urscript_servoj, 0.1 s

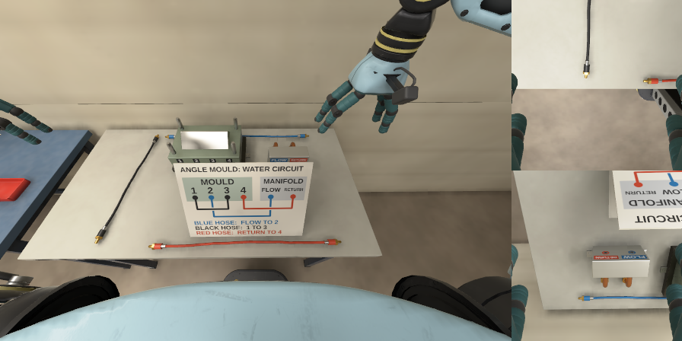R joints 129 52 -106 107 117 -98 -37, 425 -210 1275, 0 0 -100, 0 100 0, 112, tips 19 -66 131, 19 66 131, -19 66 131, -19 -66 131. L joints -5 123 -4 79 -56 88 -101, 407 549 1259, 0 0 -100, 0 -100 0, 112, tips 19 66 131, 19 -66 131, -19 -66 131, -19 66 131. Torso joints 840. Base. Head 0 56. Camera 125 1 1528, 56 0 -83, 0 -100 0
servoj([2.2555, 0.9067, -1.8580, 1.8630, 2.0389, -1.7068, -0.6438]) # right
rq_move(0) # right
set_thumb([0.019, -0.066, 0.131]) # right
set_index([0.019, 0.066, 0.131]) # right
set_middle([-0.019, 0.066, 0.131]) # right
set_ring([-0.019, -0.066, 0.131]) # right
servoj([-0.0793, 2.1505, -0.0675, 1.3800, -0.9731, 1.5415, -1.7671]) # left
rq_move(0) # left
set_thumb([0.019, 0.066, 0.131]) # left
set_index([0.019, -0.066, 0.131]) # left
set_middle([-0.019, -0.066, 0.131]) # left
set_ring([-0.019, 0.066, 0.131]) # left
set_torso([0.840])
set_base([0.000, 0.000, 0.0000])
set_head([-0.0009, 0.9735])

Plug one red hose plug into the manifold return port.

servoj([-0.0754, 2.1475, -0.0693, 1.3816, -0.9711, 1.5395, -1.7628]) # left
set_base([0.000, 0.000, -0.0001])
